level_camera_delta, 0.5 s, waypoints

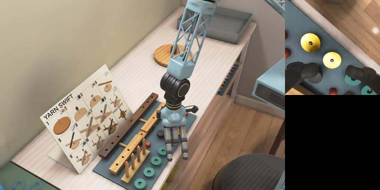R 114 955 840, 0 100 0, 13 0 -99, 47, tips 0 -37 158, 30 125 157, 0 34 160, -30 123 159. Base. Camera 1006, 0 65 76, 100 1 0

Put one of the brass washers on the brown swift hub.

R500537500500500501498t500501499i500501499m500498500r500502498 B500500500
